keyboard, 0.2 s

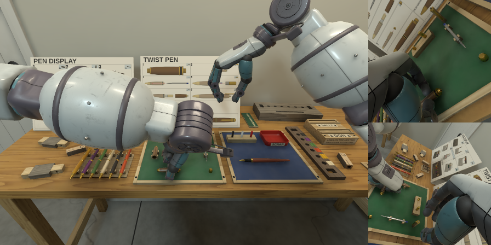R 136 225 511, 0 100 0, -97 0 26, 24, tips 21 36 153, 34 80 155, 9 80 154. L -51 419 386, -34 93 -10, 9 -7 -99, 1, tips 24 -42 133, 27 -71 135, 8 -55 89. Base. Head 0 32. Camera 424, 0 53 84, 100 0 0

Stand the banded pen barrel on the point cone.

L> r9 x1 middle 0 0 -3
